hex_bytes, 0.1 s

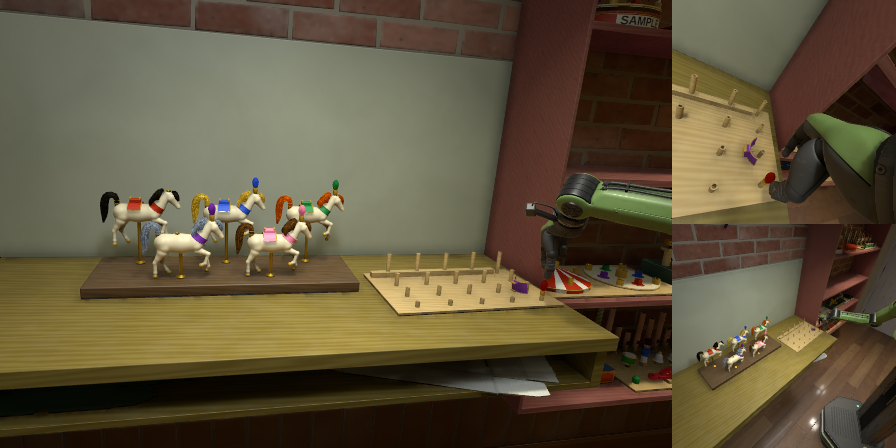R 493 326 1009, 4 100 8, 27 -9 96, 25, tips 15 19 124, 15 75 126, 7 43 74, -10 40 66. Base. Camera 412, 2 25 97, 100 -7 0

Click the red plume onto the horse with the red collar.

7F67F987F800800800CDE80080D8008007F3800800800800800800800800800800
